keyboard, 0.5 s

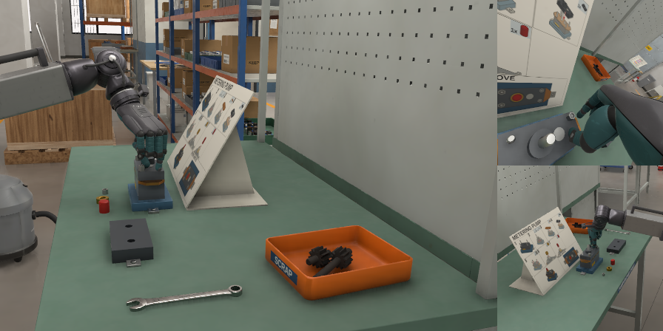R -206 286 1051, 0 100 0, 82 0 -57, 7, tips 16 29 122, 15 67 123, 6 36 87, -9 31 78, -18 32 70. Base. Camera 388, 1 26 97, 100 -3 0

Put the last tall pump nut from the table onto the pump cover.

> a15 r20 w11 thumb -1 -1 0
